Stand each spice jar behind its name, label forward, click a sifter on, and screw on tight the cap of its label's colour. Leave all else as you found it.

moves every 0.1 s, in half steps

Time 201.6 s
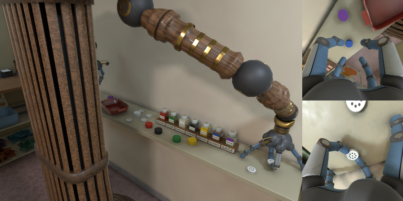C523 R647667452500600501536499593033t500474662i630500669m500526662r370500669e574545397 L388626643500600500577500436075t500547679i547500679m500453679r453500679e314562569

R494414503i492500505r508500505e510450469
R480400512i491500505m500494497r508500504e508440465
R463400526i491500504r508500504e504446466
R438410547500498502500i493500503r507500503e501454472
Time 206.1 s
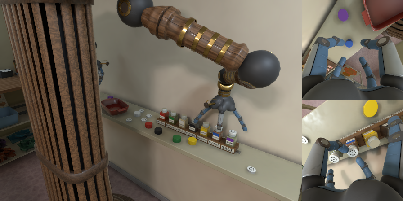C523 R593641495500600501533499594039t500471662i630500670m500529663r367500668e577538396 L388626643500600500577500436075t500547679i547500679m500453679r453500679e314563569

Rt500502501i519500486m500497500r483500487
R500502498t500505501m500495500
Rt500505500m500495500
R498500500t500505500m500495500
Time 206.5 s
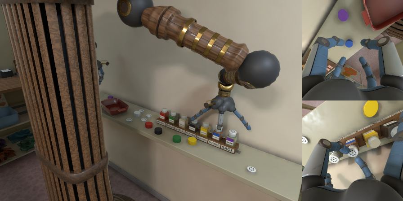C523 R593641495500600501533499594030t500475663i645500658m500525663r355500658e577538396 L388626643500600500577500436075t500547679i547500679m500453679r453500679e314563569

R498500500t500505500m500495500
Rt500505500m500495500
Rt500505500m500495500
Rt500505500m500495500
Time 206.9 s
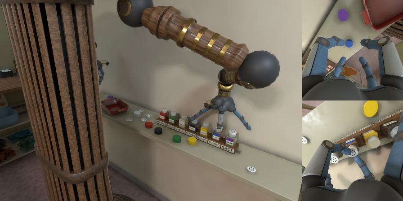C523 R593641495500600501533499594018t500482663i646500658m500519663r355500658e577538397 L388626643500600500577500436075t500547679i547500679m500453679r453500679e314563569

R498500498t500505500m500495500
Rt500505500m500494500
R498500498t500505500m500494500
R500504498t500505500m500494500
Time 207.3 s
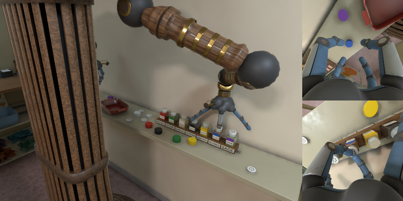C523 R593642495500600501533499594004t500488663i646500658m500512664r355500658e577539396 L388626643500600500577500436075t500547679i547500679m500453679r453500679e314563569

R500510498t500505500m500494500
R498518498t500505500m500494500
R498528498t500507494i497500503m500488491r503500503
R498534498t500515487i492500506m500477479r506500505
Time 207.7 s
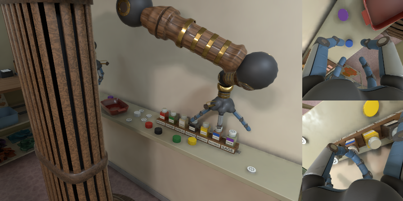C523 R593643495501600501533499594000t500493660i645500659m500507660r356500659e577540397 L388626643500600500577500436075t500547679i547500679m500453679r453500679e314562569

R499538496t500520481m500469468r508500506
R499534496t500519485i492500506m500471473r508500506
R499532496498500502500i492500506r508500506
Rt500497505i509500493m500503505r492500494
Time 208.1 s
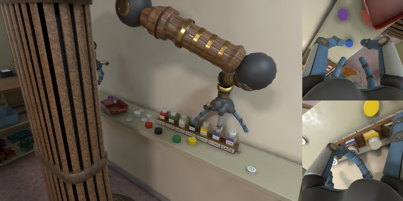C523 R593644495501600501533499594000t500494657i634500667m500507658r365500666e576540397 L388626643500600500577500436075t500547679i547500679m500453679r453500679e314563569

Rt500500505m500500505
R499530496t500492505i510500492m500508505
R499518496t500486506m500515506e503500506
R499504496t500481506m501523507
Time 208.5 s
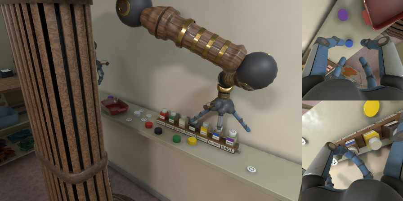C523 R593644495500600501533499594002t500489657i646500657m500510657r355500658e577540398 L388626643500600500577500436075t500547679i547500679m500453679r453500679e314563569

R499490496t500476507m501531508r499500499
R497484496t500477507m501529507
R497486496t500486503m500517503
Rt500498501m500499500
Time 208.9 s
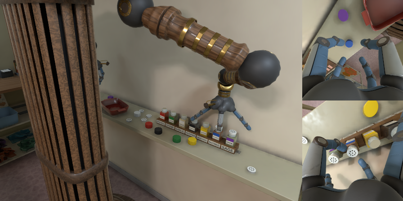C523 R593641495500600500533500594057t500464664i646500657m500540664r354500657e577538397 L388626643500600500577500436075t500547679i547500679m500453679r453500679e314563569

R498496498t500504499m500491499
Rt500505499
R500500500m500495499
R500502500
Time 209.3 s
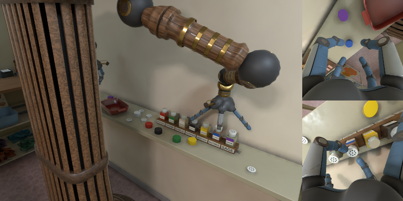C523 R593641495500600500533500594043t500469663i646500657m500531663r354500657e577538397 L388626643500600500577500436075t500547679i547500679m500453679r453500679e314562569

R500508498t500501500
R498512498
R498512498
R498512498
